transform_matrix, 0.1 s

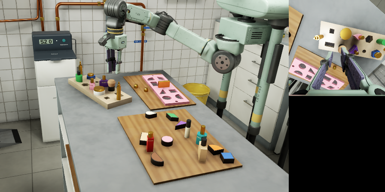R 742 -47 132, 0 0 -100, 53 -85 1, 24. Base. Camera 1038 1103 545, -32 -85 -41, -94 33 5
matrix: 0.847 0.532 0.004 0.742 0.532 -0.847 -0.004 -0.047 0.001 0.006 -1.000 0.132; gripper: 0.024
base: 0.000 0.000 0.000

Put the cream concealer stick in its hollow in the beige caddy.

matrix: 0.851 0.524 -0.004 0.722 0.524 -0.851 -0.002 0.005 -0.004 -0.001 -1.000 0.135; gripper: 0.025
